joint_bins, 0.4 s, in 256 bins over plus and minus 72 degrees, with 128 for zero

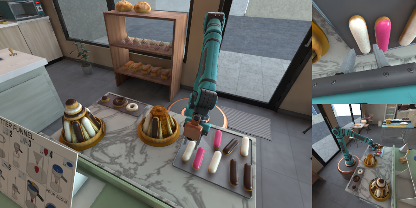R joints -11 -4 121 -13 35 23, 676 96 837, 50 -3 -87, 5 100 0, 42. Camera 1161 155 1444, -70 -35 -62, -44 90 0

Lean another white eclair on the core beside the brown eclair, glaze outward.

128 129 129 128 127 128 98
